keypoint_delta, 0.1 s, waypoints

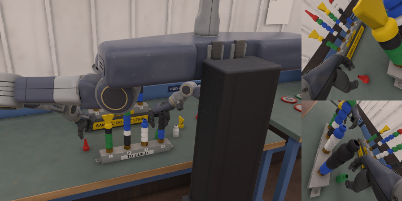R 52 622 1138, -6 99 11, -98 -8 16, 34, tips 15 22 124, 24 70 126, 6 71 126, -10 41 66, -21 39 59. L -280 617 1041, -10 98 16, -30 12 -95, 38, tips 15 -20 124, 24 -73 125, 7 -73 125, -10 -40 66, -22 -39 59. Base. Camera 1555, 1 40 92, 100 -2 0

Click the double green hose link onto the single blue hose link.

R500524500487499502513501498t500506500i500490500m500492500r500500500l499500500 L500500500498501496501500504t500500500i500499500r500500500l500500499 B500500500
